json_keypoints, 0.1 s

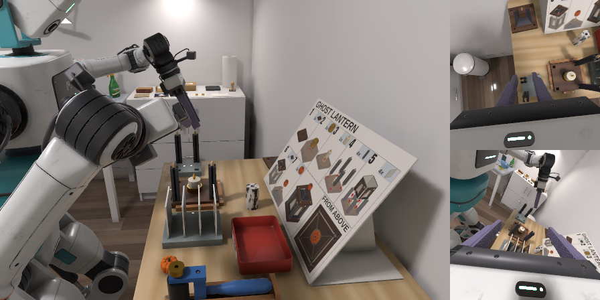R 338 -244 267, 18 90 -40, 91 0 41, 128. L 469 142 168, 40 -5 -91, -13 -99 0, 40. Camera 353 -786 469, 21 89 -40, 97 -23 0
{"right": {"points": [316.7, -351.5, 315.1, 270.9, -243.6, 236.8, 405.7, -243.6, 297.8]}, "left": {"points": [421.0, 149.0, 277.4, 465.1, 112.6, 167.7, 472.9, 172.3, 167.6]}}

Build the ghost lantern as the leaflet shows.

{"right": {"points": [316.8, -351.8, 314.8, 270.9, -244.0, 236.4, 405.8, -243.9, 297.4]}, "left": {"points": [423.9, 156.9, 268.4, 468.4, 121.2, 158.6, 476.0, 180.9, 158.7]}}
